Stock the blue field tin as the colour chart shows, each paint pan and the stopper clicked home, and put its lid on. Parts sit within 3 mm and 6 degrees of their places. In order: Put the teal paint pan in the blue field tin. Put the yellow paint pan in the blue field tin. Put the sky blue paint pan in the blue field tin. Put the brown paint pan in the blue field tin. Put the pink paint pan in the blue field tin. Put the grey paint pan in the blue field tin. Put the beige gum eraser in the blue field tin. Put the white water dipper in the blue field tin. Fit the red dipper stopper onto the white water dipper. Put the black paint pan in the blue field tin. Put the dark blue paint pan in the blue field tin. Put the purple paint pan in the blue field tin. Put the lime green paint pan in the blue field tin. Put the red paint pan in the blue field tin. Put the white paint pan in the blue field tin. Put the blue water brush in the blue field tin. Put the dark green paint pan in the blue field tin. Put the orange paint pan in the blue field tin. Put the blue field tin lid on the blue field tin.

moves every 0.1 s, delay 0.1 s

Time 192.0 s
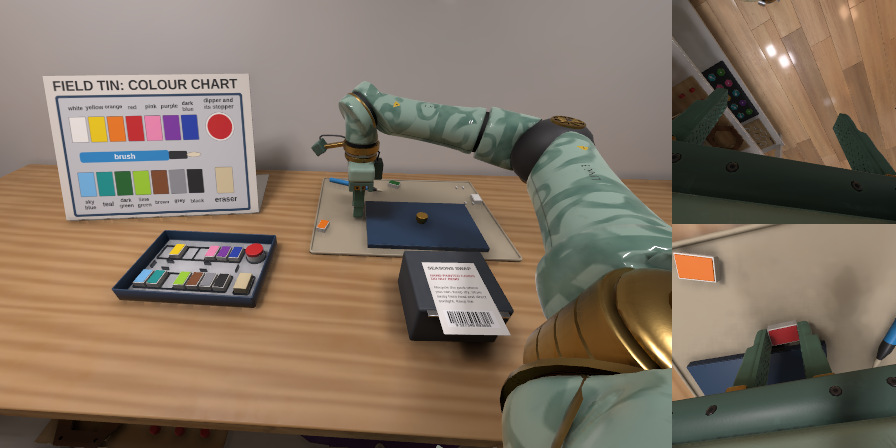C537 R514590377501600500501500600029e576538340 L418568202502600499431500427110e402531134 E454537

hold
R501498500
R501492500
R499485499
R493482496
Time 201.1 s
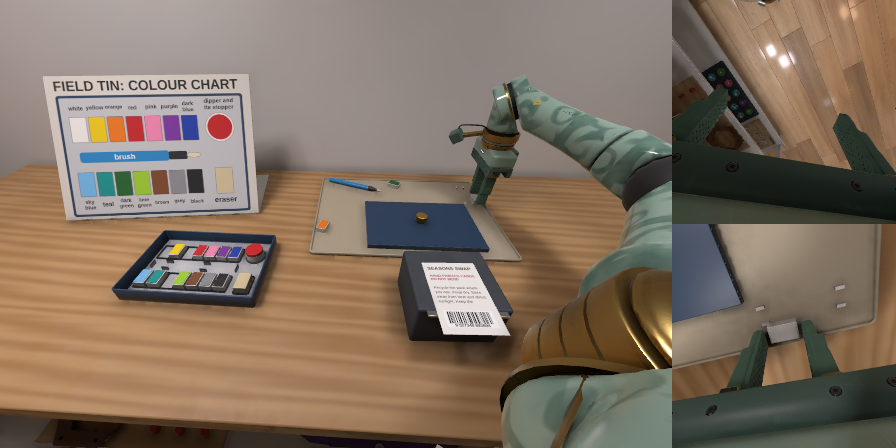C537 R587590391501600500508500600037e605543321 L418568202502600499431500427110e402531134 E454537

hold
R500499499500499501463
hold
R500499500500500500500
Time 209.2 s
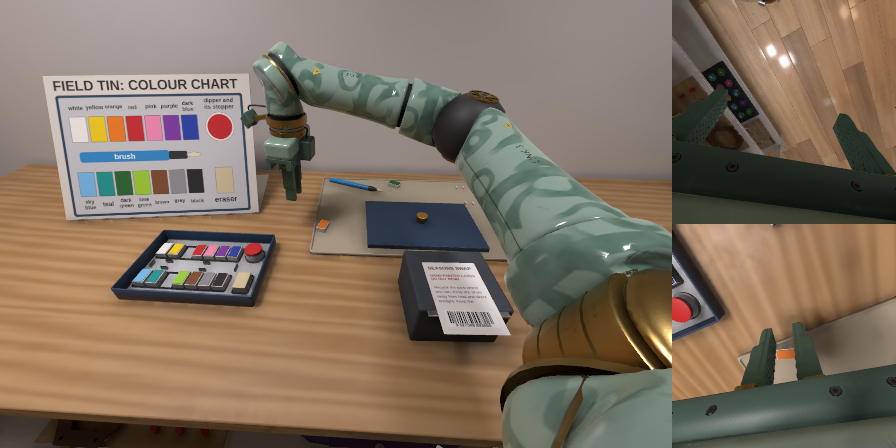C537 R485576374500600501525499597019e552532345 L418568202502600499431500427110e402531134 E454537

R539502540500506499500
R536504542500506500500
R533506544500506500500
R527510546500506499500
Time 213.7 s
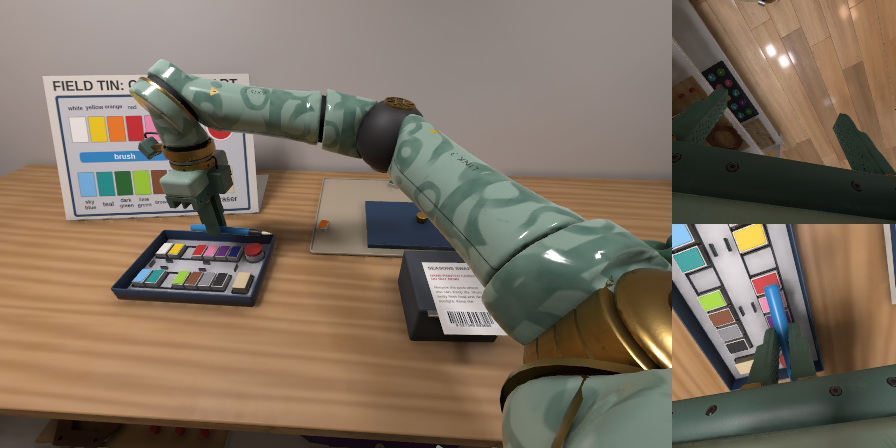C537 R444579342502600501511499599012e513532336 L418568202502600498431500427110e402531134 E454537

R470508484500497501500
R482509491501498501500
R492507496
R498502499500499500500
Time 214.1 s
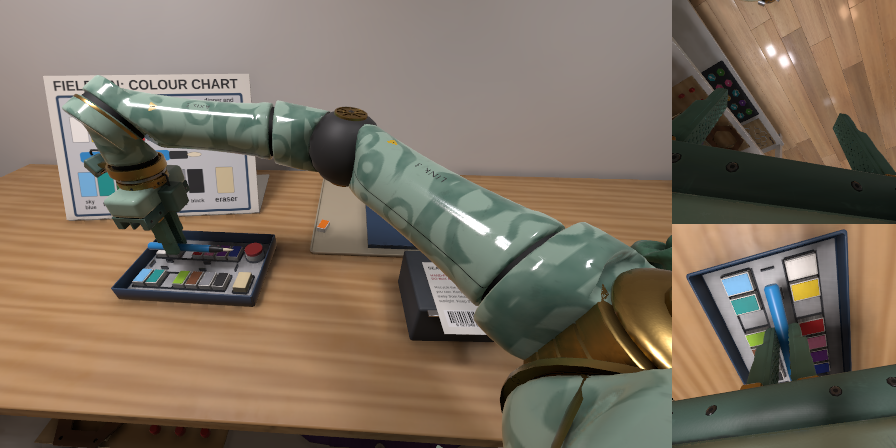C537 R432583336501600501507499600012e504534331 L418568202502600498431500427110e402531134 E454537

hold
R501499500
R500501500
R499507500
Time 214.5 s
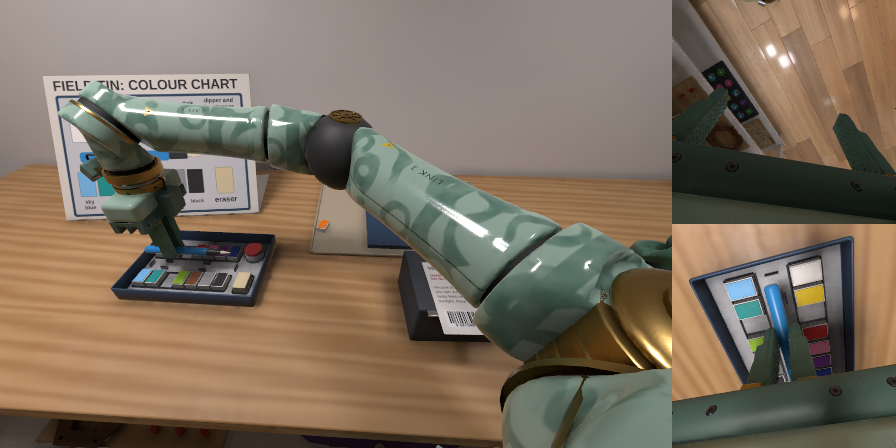C537 R432583336501600501507499600012e504534331 L418568202502600499431500427110e402531134 E454537

R499512500500501501500
R499513500
R500510500
R501507500
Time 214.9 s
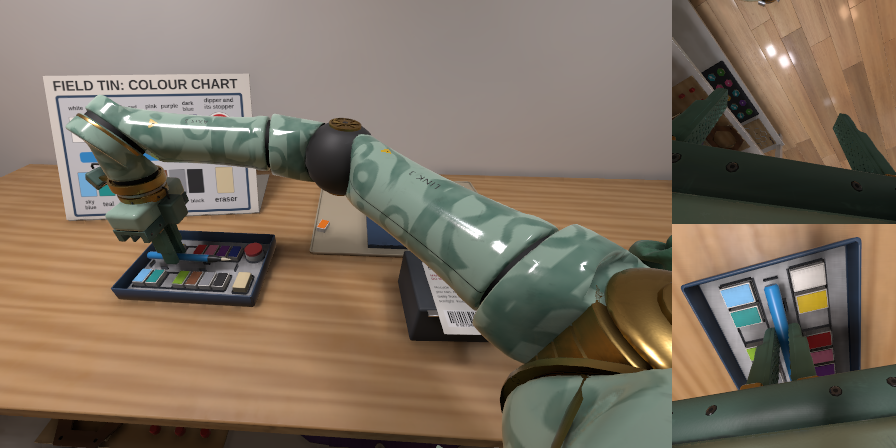C537 R431588336500600501507499600012e504537331 L418568202502600499431500427110e402531134 E454537

R501506500
R500505500
R500503500
hold
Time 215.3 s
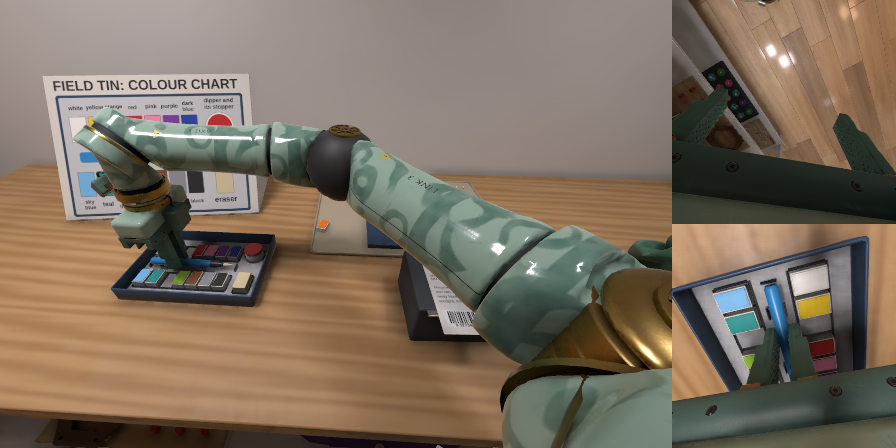C537 R431591336500600501507499600012e504539331 L418568202502600499431500427110e402531134 E454537

R501500500
hold
hold
R501491500
R501483500
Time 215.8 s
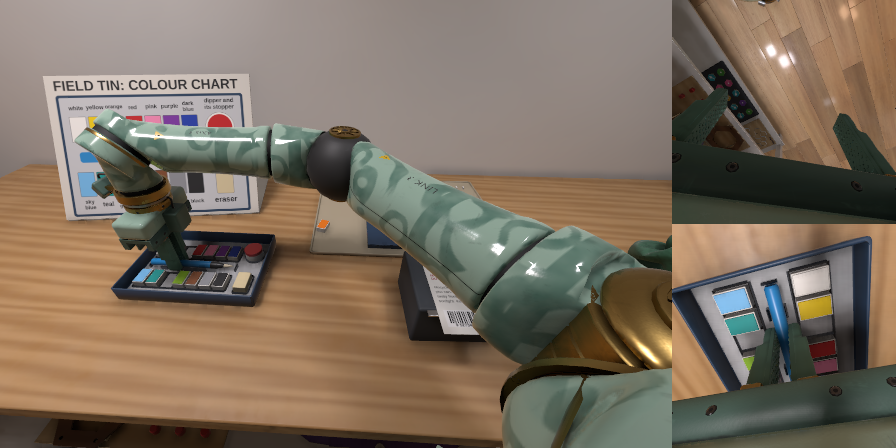C537 R432590336500600501507499600012e504538331 L418568202502600499431500427110e402531134 E454537

R502480499
R503484499
R502490500
hold
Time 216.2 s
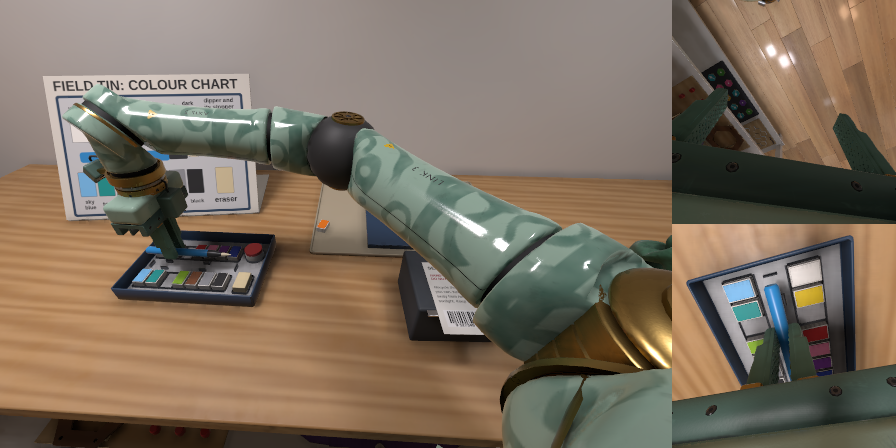C537 R432583336500600501508499600012e504534331 L418568202502600499431500427110e402531134 E454537

hold
hold
R499506499500499500500
R498513499
R499514500
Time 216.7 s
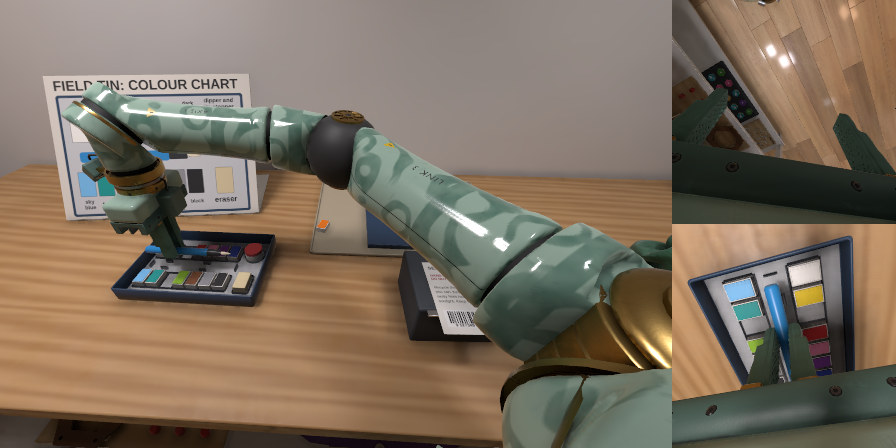C537 R432585336500600501507499600012e504536331 L418568202502600499431500427110e402531134 E454537

R500510500
R501507500
R500506500
R500505500
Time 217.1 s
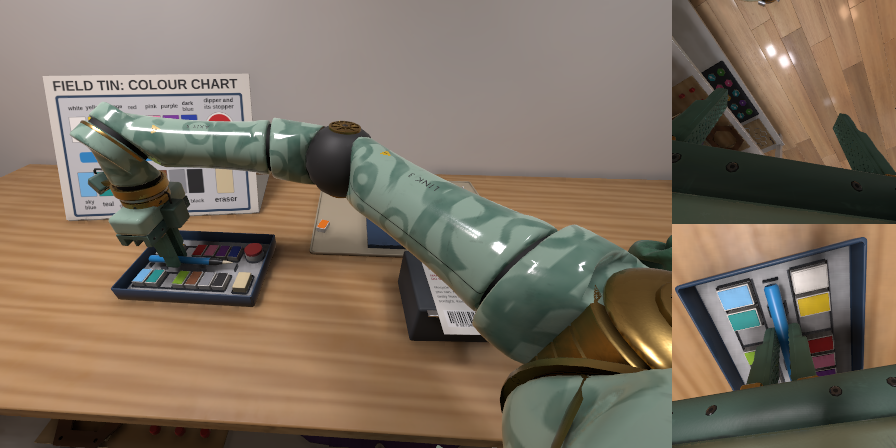C537 R432589336500600501507499600012e504538331 L418568202502600499431500427110e402531134 E454537

R500503499
R501501499
hold
hold
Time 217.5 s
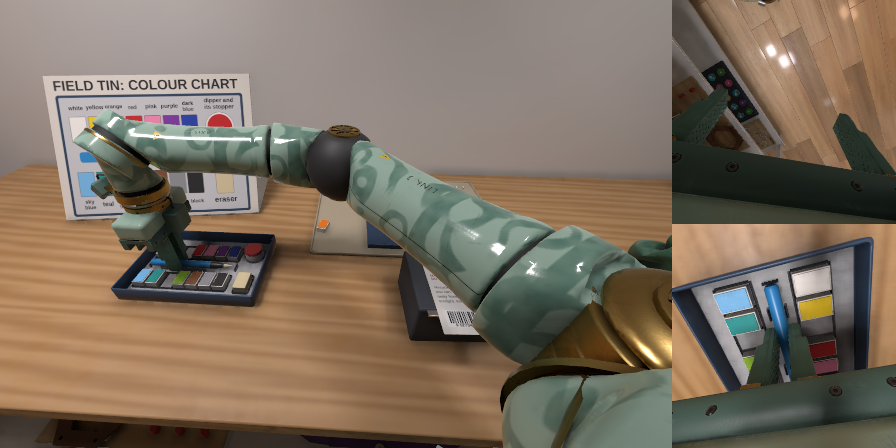C537 R431591336500600501507499600012e504539331 L418568202502600499431500427110e402531134 E454537

hold
R500499500500500500510
R500499500500500500504
R501495500
R501486500
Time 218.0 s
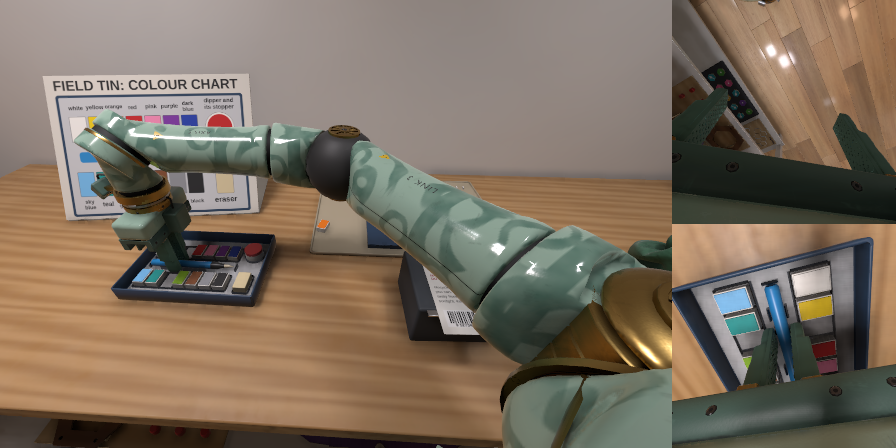C537 R432589336500600501507499600016e504538331 L418568202502600499431500427110e402531134 E454537

R503482501500499500500
R507483503500498500500e505494503
R516487510500495500521
R527490518500492500500
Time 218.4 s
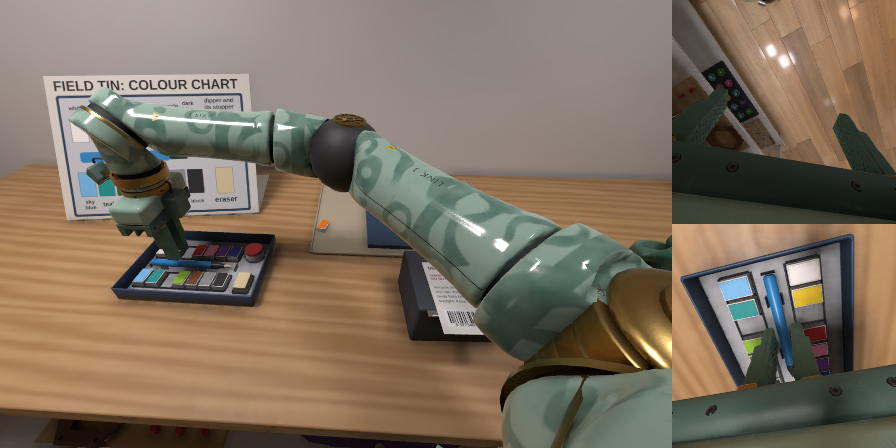C537 R435584338500600501503499600025e507535333 L418568202502600499431500427110e402531134 E454537

R537492524500490500500
R542494527500488500500
R545495529500487500500
R545497529500487500500
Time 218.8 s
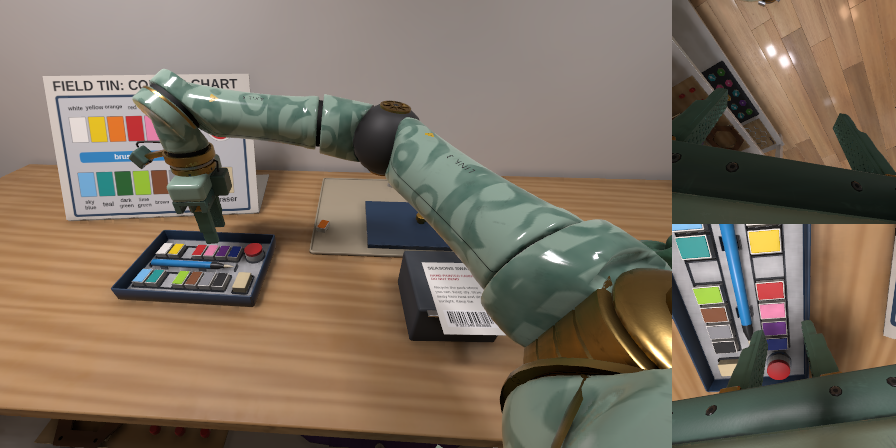C537 R452581350500600501486499599037e524533341 L418568202502600499431500427110e402531134 E454537

R545497529500488499500
R545497529500488499500
R546498530500487499500
R546499530500487500500
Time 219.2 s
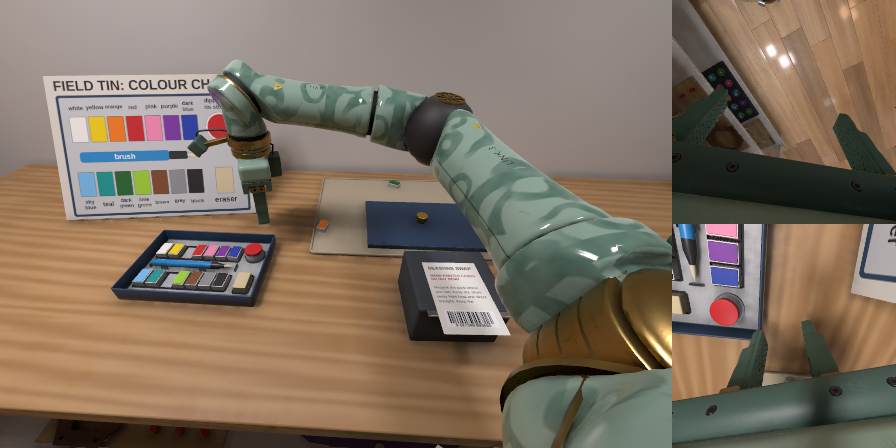C537 R471580363500600501467499595037e541532344 L418568202502600499431500427110e402531134 E454537

R545499529500488499500
R544499529500488499500
R545499530500487500500
R546500530500487500500
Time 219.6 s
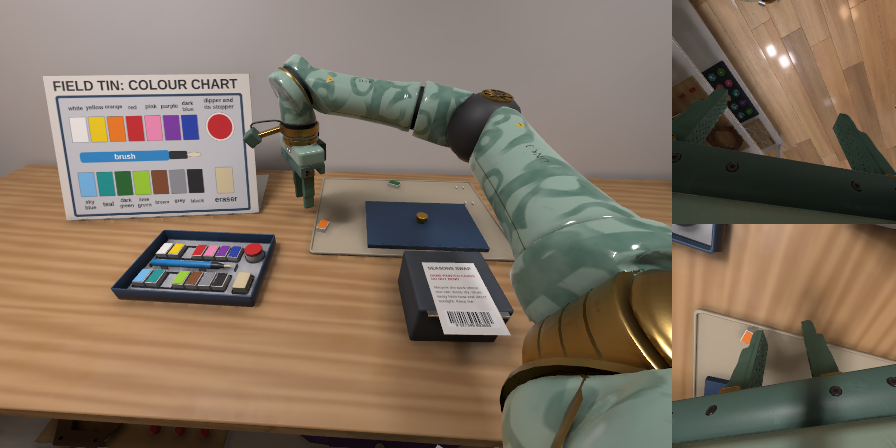C537 R491580376500600500450500587037e556531344 L418568202502600499431500427110e402531134 E454537

R545500529501488499500
R545501529501488499500
R544501529500488499500
R545501530500487500500
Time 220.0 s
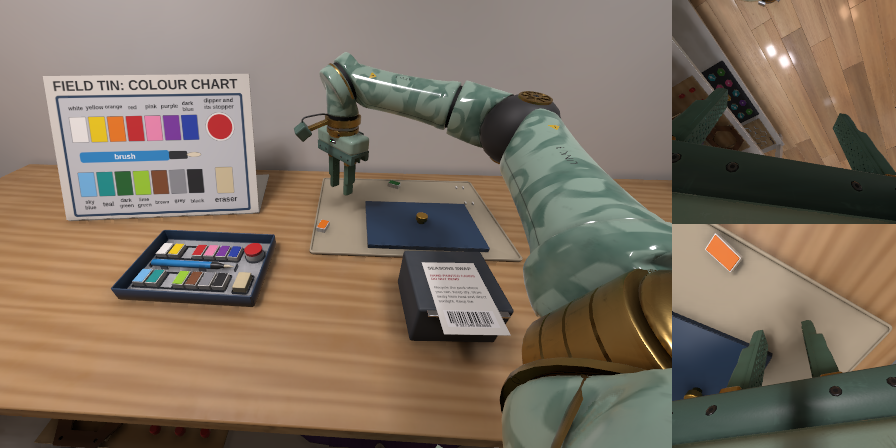C537 R510581388500600500435500576037e566531343 L418568202502600499431500427110e402531134 E454537

R545502530501487500500
R545502529501487499500
R543503528501488499500
R541504528501489499500
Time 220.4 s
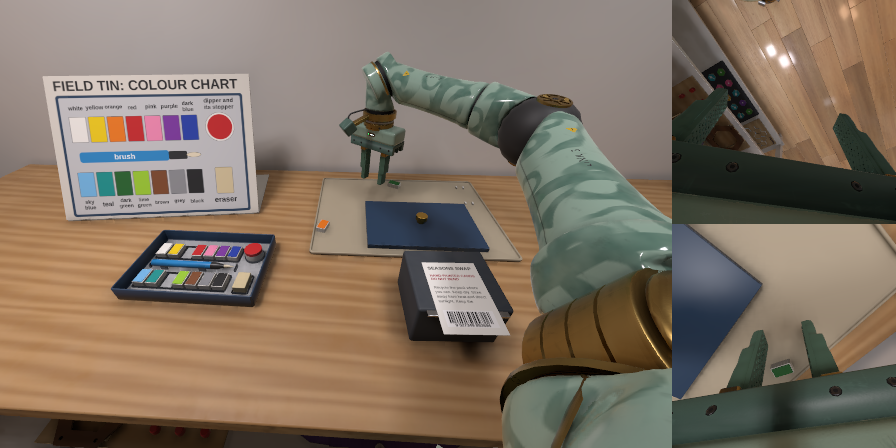C537 R529582401500600500422500562037e570532341 L418568202502600499431500427110e402531134 E454537

R535505523500490499500
R524505516500493500500
R513504509501496500500
R505502504501498499500
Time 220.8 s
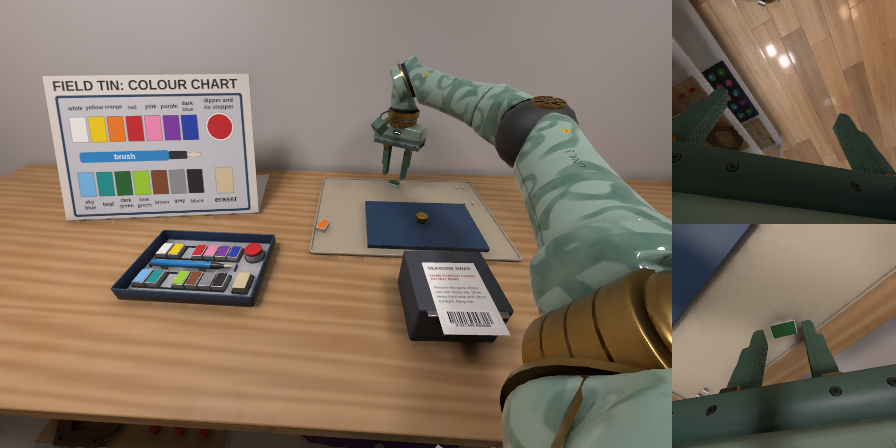C537 R540584409500600500415500553037e569533342 L418568202502600499431500427110e402531134 E454537

hold
hold
hold
R501506500
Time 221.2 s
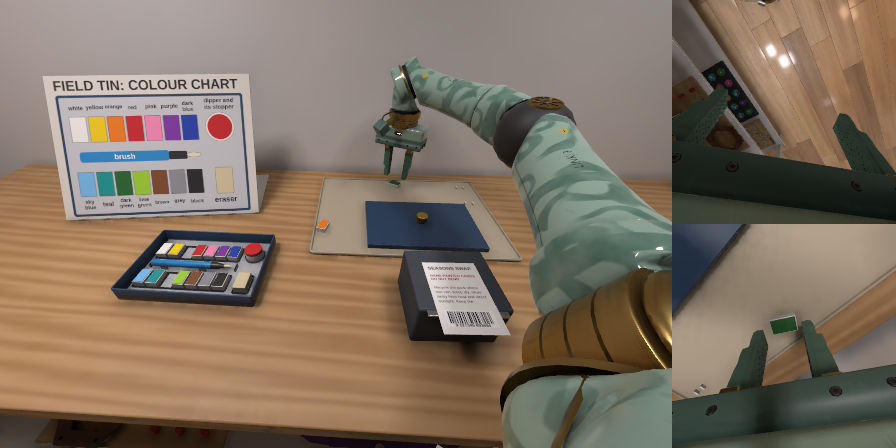C537 R541584409501600500415501553037e569533342 L418568202502600499431500427110e402531134 E454537

R501513500
R501514499
R500511499
R500505500
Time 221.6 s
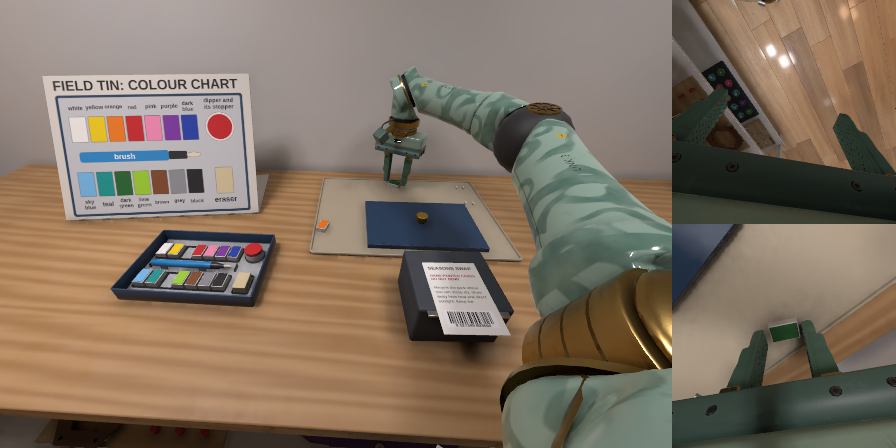C537 R541589409501600500415501553037e569535342 L418568202502600499431500427110e402531134 E454537

hold
hold
R500499499500500501463
hold
hold
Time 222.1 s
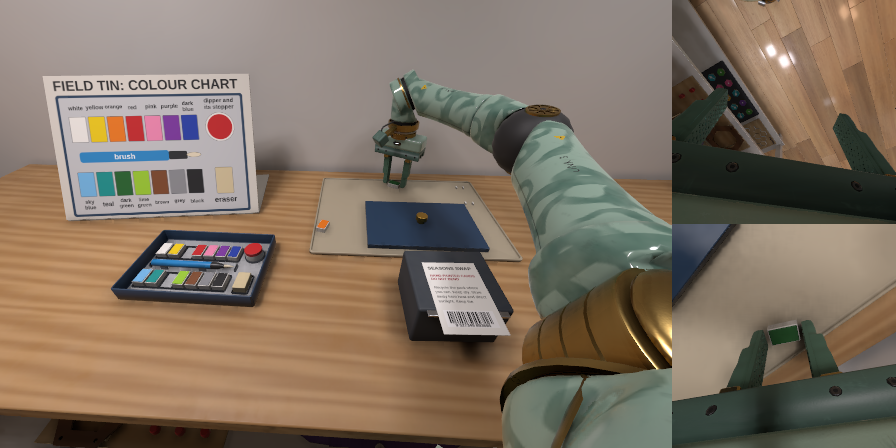C537 R541590409501600500415500553029e570535342 L418568202502600499431500427110e402531134 E454537

hold
R500498500
R500491500
R499484498500501500500
R493483493500503500500
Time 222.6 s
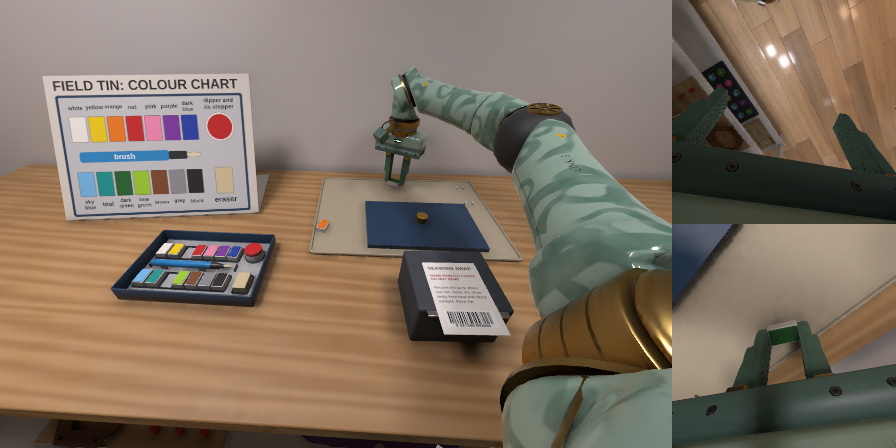C537 R540586409500600500415500553029e570534342 L418568202502600499431500427110e402531134 E454537

R485485487500505500500
R473488480500508500500
R464490473500511500500
R458491468499512500500
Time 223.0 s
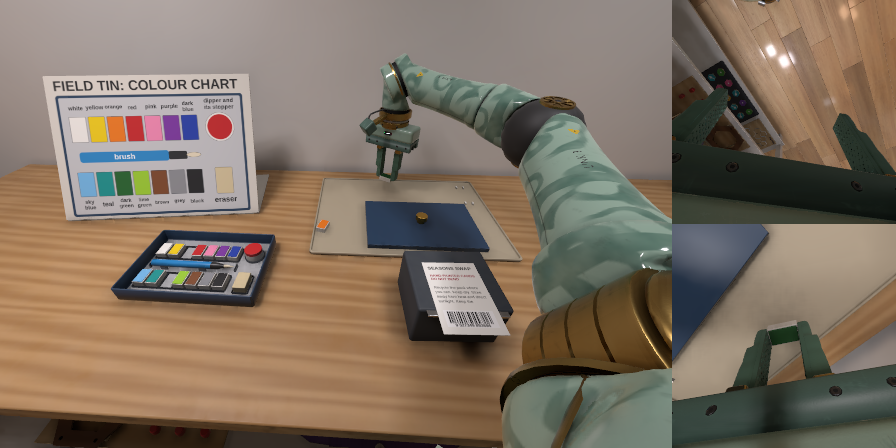C537 R529581401501600501422500563029e571532341 L418568202502600498431500427110e402531134 E454537

R457493467499512500500
R456495467499512501500
R456496467499512501500
R456497466500512501500
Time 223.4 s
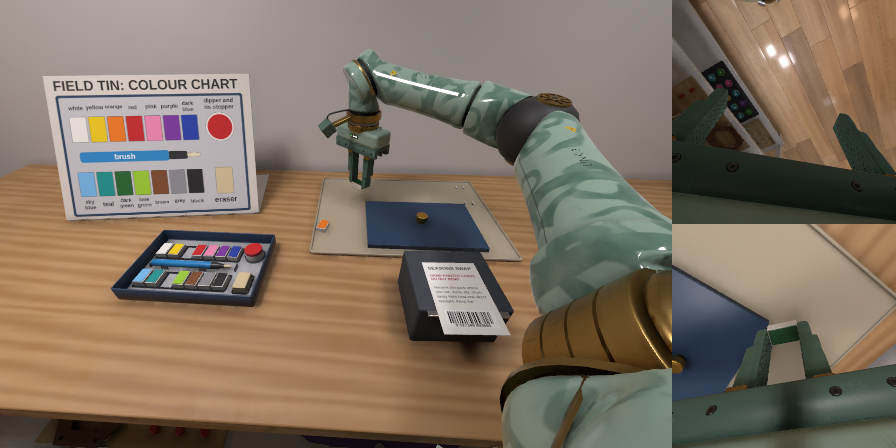C537 R511579387501600501435500576029e568532342 L418568202502600498431500427110e402531134 E454537

R456498466500512500500
R456497467499512500500
R456498467499512501500
R456499467500512501500
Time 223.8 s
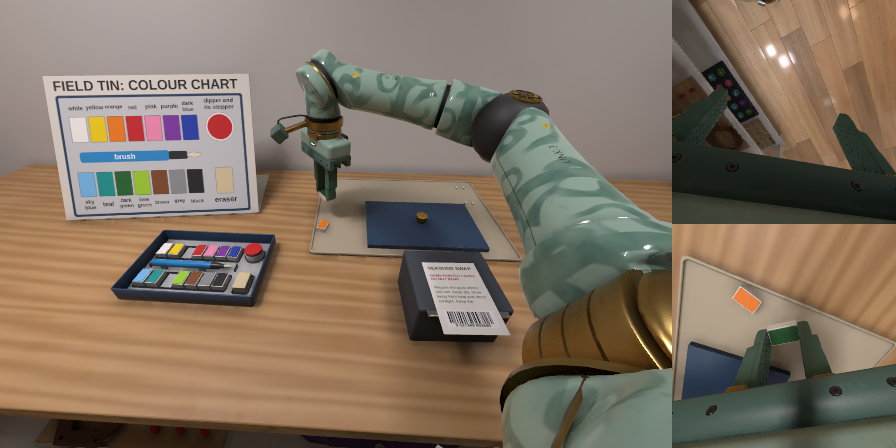C537 R492578373501600501450500586029e558531344 L418568202502600498431500427110e402531134 E454537

R457499467500512501500
R457499467499512500500
R457499468499512500500
R457500468500512501500
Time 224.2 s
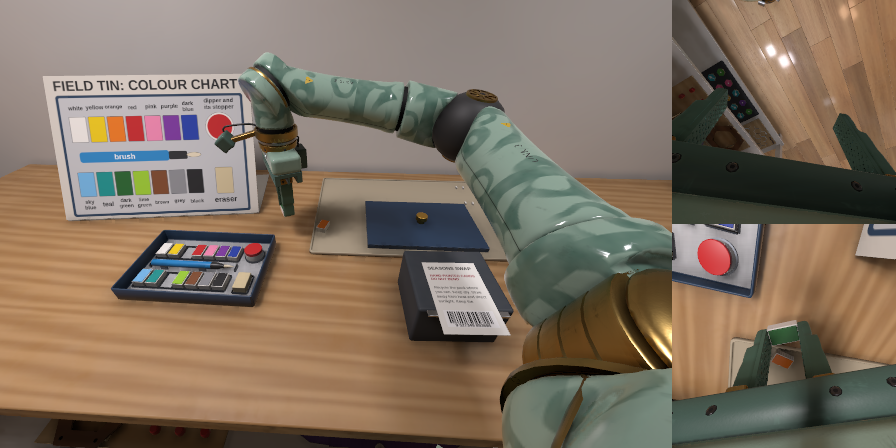C537 R473578359501600500466500594029e543531344 L418568202502600498431500427110e402531134 E454537

R457500468500512501500
R457501467500512501500
R456502467500513501500
R456502468500512501500
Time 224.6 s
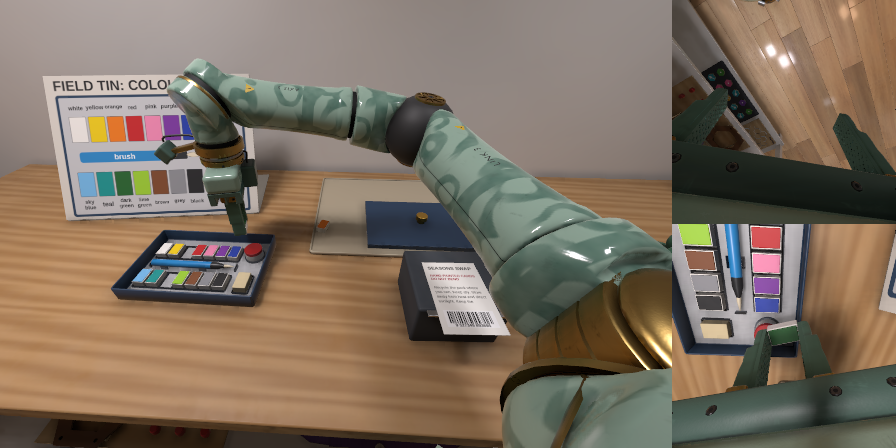C537 R454579344501600501484500599029e526532341 L418568202502600498431500427110e402531134 E454537

R457503468500512500500
R459504469500512500500
R462505471500511501500
R471506478500508501500
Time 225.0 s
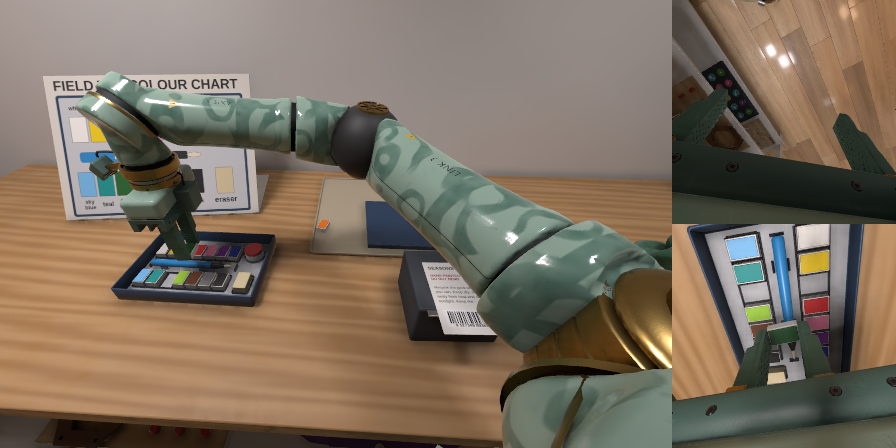C537 R436581331501600500502500600029e508533334 L418568202502600498431500427110e402531134 E454537

R481506486500505501500
R492503494
hold
hold
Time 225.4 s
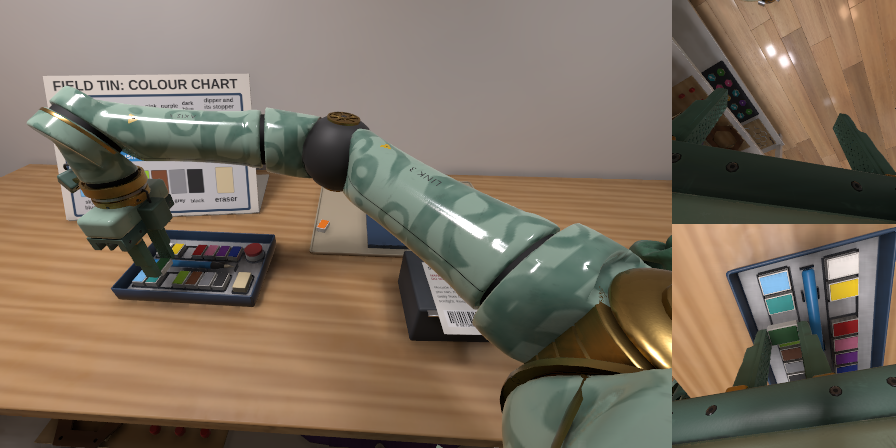C537 R431583327500600500506500600029e503534330 L418568202502600499431500427110e402531134 E454537

hold
R500508501500501499500
R500516501500501498500
R500516501
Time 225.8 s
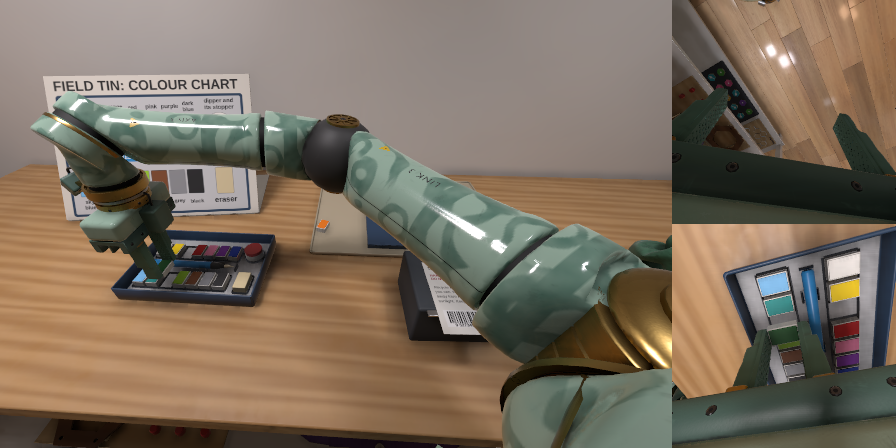C537 R431586328502600500507500600029e502536330 L418568202502600499431500427110e402531134 E454537

R500510500
R501506499
R502504499
R501505500
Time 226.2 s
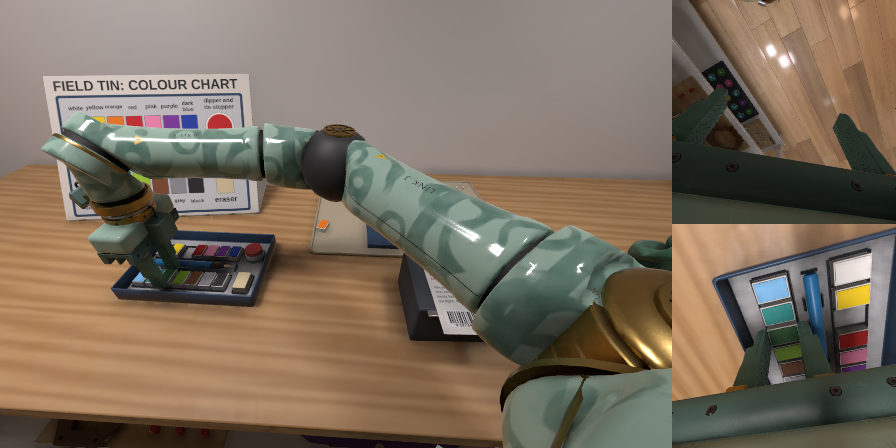C537 R431590328502600500507499600029e502538330 L418568202502600499431500427110e402531134 E454537

R500507500
R500509500
hold
R500503500
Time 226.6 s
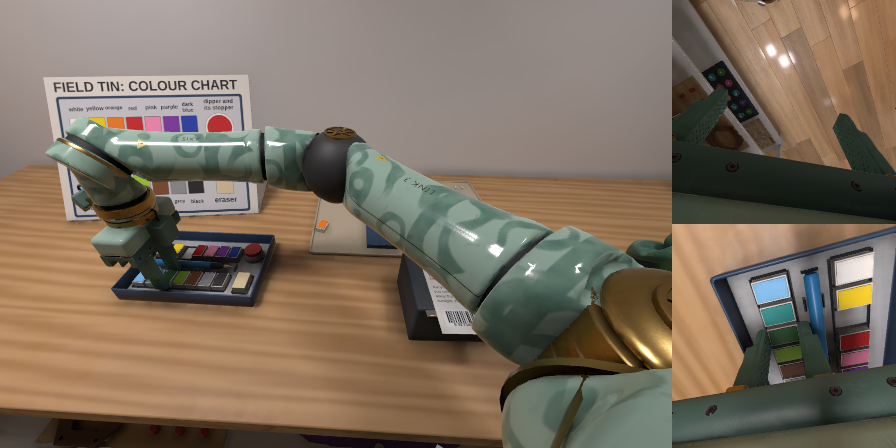C537 R431591328502600501507499600029e502539331 L417568202502600499431500427110e401531135 E454537

R500497500
R500495500
hold
hold
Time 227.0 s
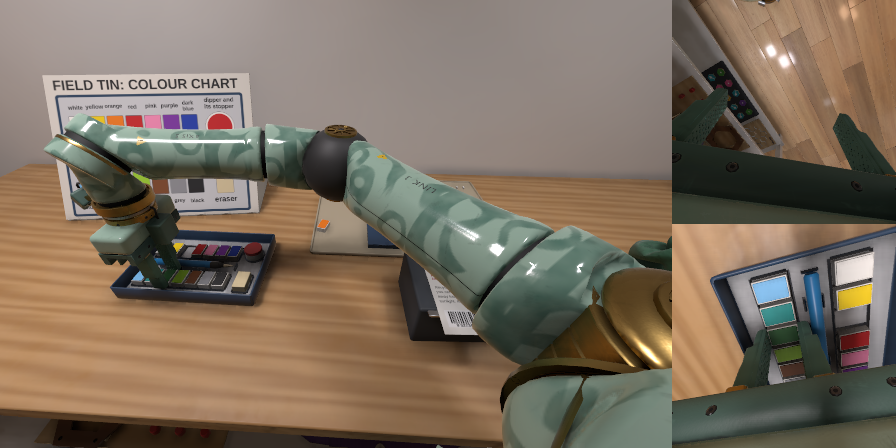C537 R431590328502600500507500600029e503538330 L418568202502600499431500427110e402531134 E454537

hold
R501500500
R501501500501500499510
R501501499501500500504
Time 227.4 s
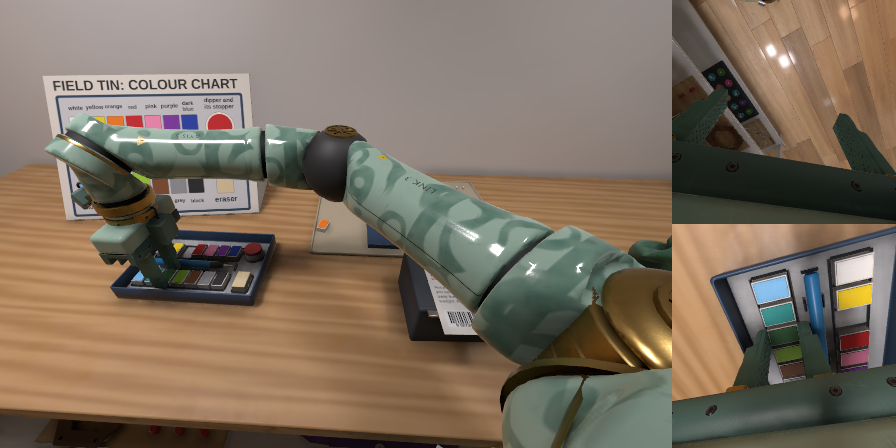C537 R431590328502600500507499600039e502538330 L418568202502600499431500427110e402531134 E454537

R501499500500500500500
R501492500
R502484501
R506482503e504493502
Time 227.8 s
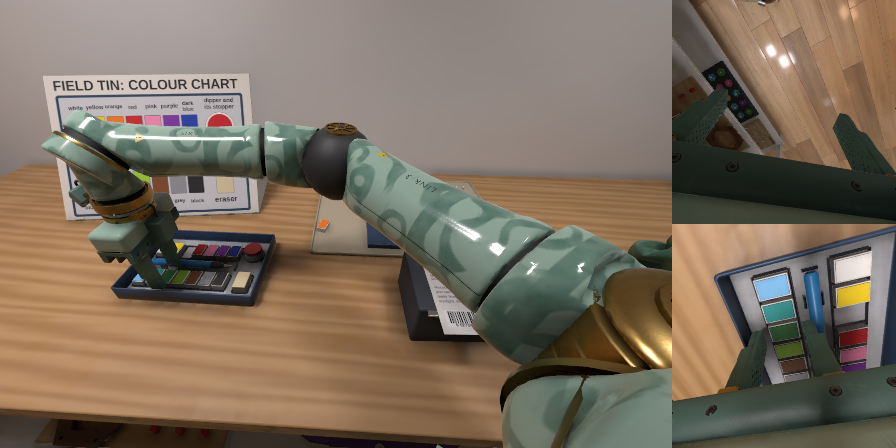C537 R431587328502600500507499600039e503536330 L418568202502600499431500427110e402531134 E454537

R513484506500502500500
R525488513500504500504
R536490520500504500500
R543493524500505500500
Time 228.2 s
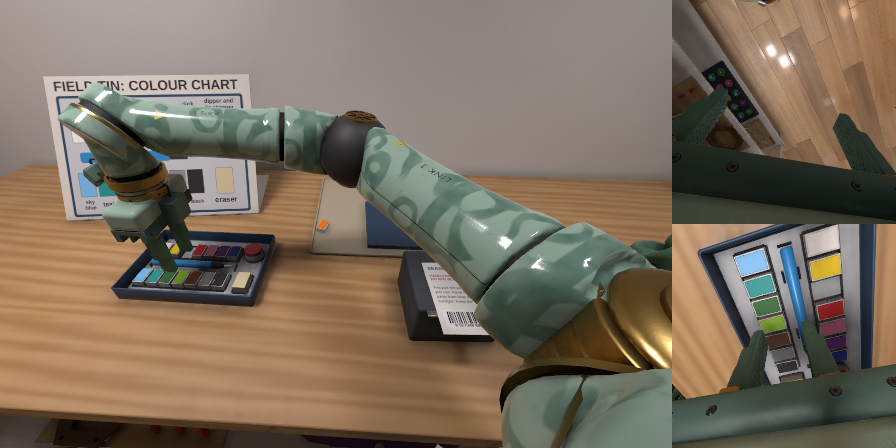C537 R441582333502600501511499599037e512534336 L418568202502600499431500427110e402531134 E454537

R546496526500506500500
R548497526500506500500
R548498526500505500500
R548500526500505499500
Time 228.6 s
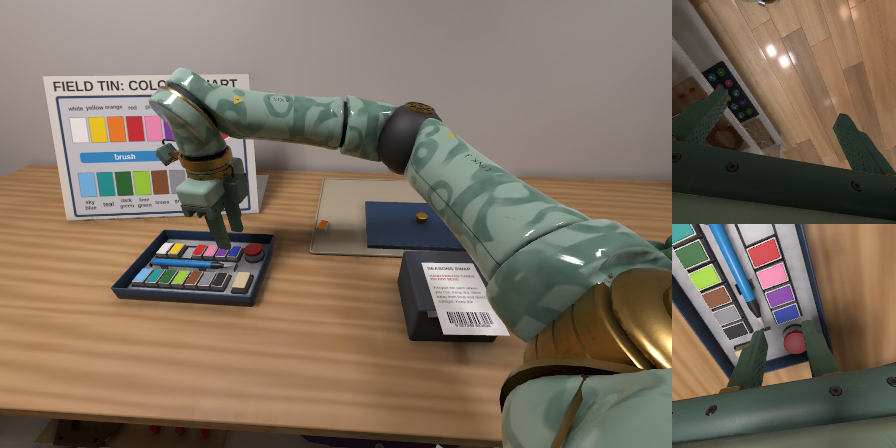C537 R461580345501600501520499598037e532534343 L418568202502600499431500427110e402531134 E454537

R548501526500506499500
R547502526500506500500
R547503526500506500500
R546504525500505499500
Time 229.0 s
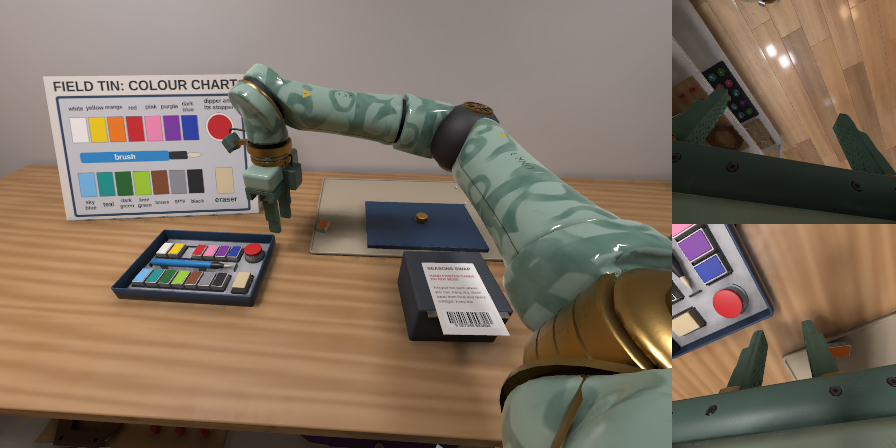C537 R481581356500600501528499596037e552535345 L418568202502600499431500427110e402531134 E454537

R541505523500505499500
R531506517500504500500
R520507511500503500500
R509504505
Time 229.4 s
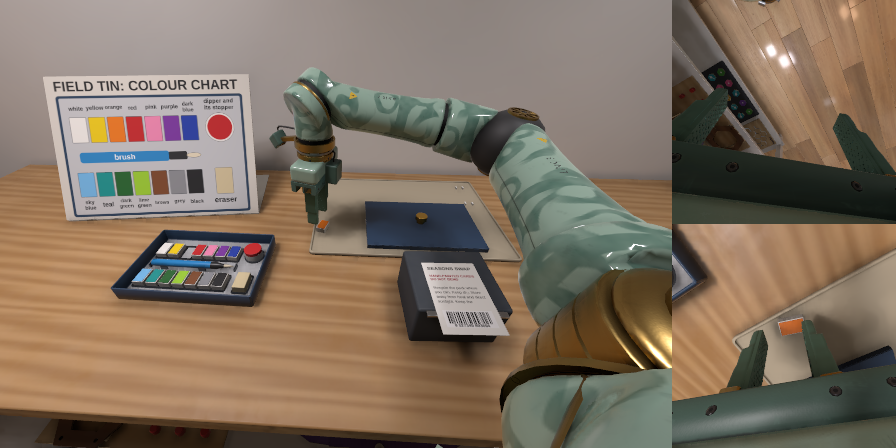C537 R494584364500600501534499594037e564537344 L417568202502600499431500427110e402531134 E454537

R503501501
hold
hold
R500507500
R500514500
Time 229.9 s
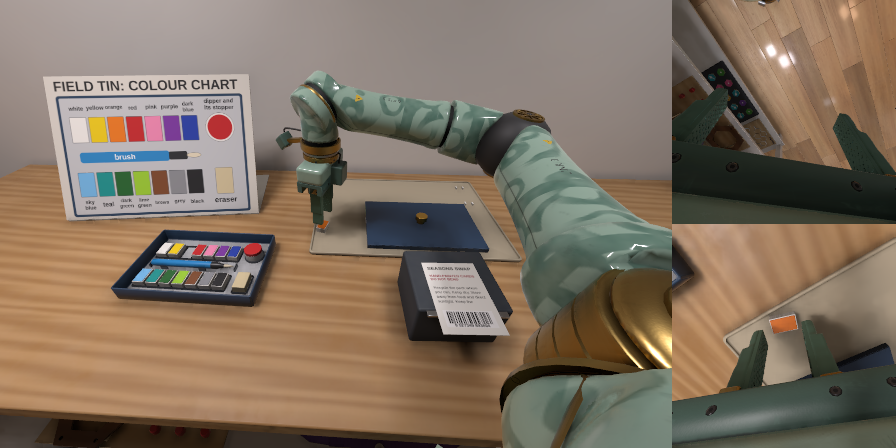C537 R495585364501600501534499594037e564538344 L418568202502600499431500427110e402531134 E454537

R500514500
R500510500
R500505499
hold
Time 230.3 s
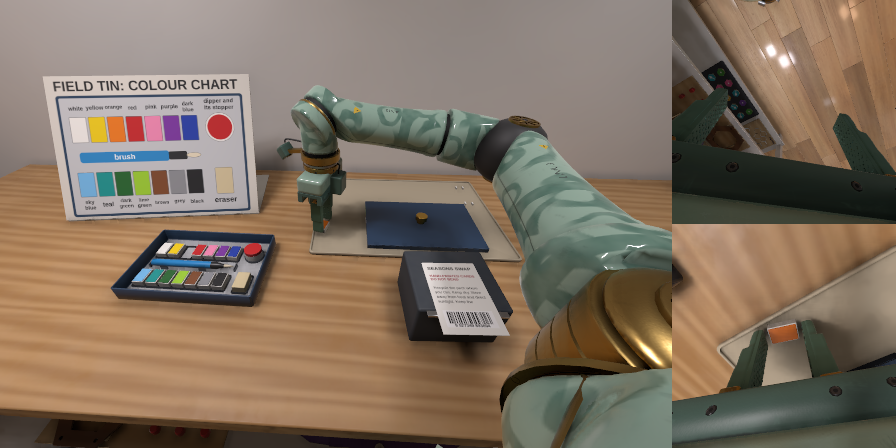C537 R495590364501600501534499594037e564540344 L418568202502600499431500427110e402531134 E454537

hold
R501499500500500500463
hold
hold
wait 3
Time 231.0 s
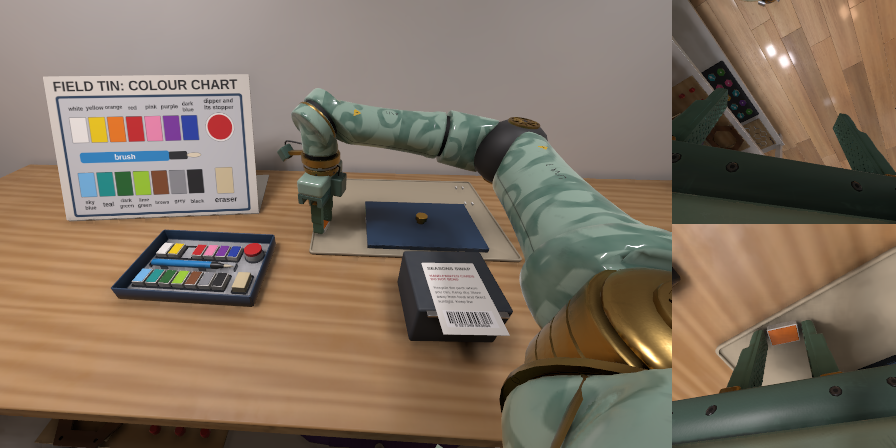C537 R495590364501600501534499594030e564540344 L418568202502600499431500427110e402531134 E454537

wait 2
R500498500
R500491500
R499484499500499500500
R491481496500498500500
